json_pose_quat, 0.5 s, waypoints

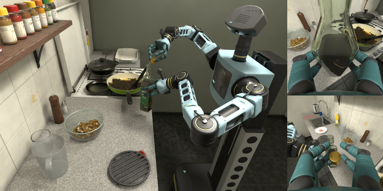R 464 -100 358, 50 76 -41, 84 -55 0, 22, tips 19 -19 131, 19 19 131, -19 21 132, -19 -21 132. L 490 -25 195, 76 -42 -49, -49 -87 -1, 54, tips 19 35 130, 19 -35 131, -19 -35 131, -19 35 131. Camera 546 878 713, -3 -85 -53, -100 1 4
{"right": {"position": [0.464, -0.100, 0.358], "rotation": [0.257, -0.737, -0.399, -0.481], "gripper": 0.022, "thumb": [0.019, -0.019, 0.131], "index": [0.019, 0.019, 0.131], "middle": [-0.019, 0.021, 0.132], "ring": [-0.019, -0.021, 0.132]}, "left": {"position": [0.490, -0.025, 0.195], "rotation": [0.122, 0.836, -0.222, 0.488], "gripper": 0.054, "thumb": [0.019, 0.035, 0.130], "index": [0.019, -0.035, 0.131], "middle": [-0.019, -0.035, 0.131], "ring": [-0.019, 0.035, 0.131]}}

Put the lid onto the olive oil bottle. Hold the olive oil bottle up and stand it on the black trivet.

{"right": {"position": [0.466, -0.092, 0.397], "rotation": [0.307, -0.691, -0.467, -0.459], "index": [0.019, 0.019, 0.132], "middle": [-0.019, 0.003, 0.125], "ring": [-0.019, -0.003, 0.125]}, "left": {"position": [0.486, -0.028, 0.198], "rotation": [0.124, 0.835, -0.224, 0.487], "gripper": 0.040, "thumb": [0.019, 0.002, 0.119], "index": [0.019, 0.014, 0.107], "middle": [-0.019, 0.015, 0.107], "ring": [-0.019, -0.014, 0.108]}}
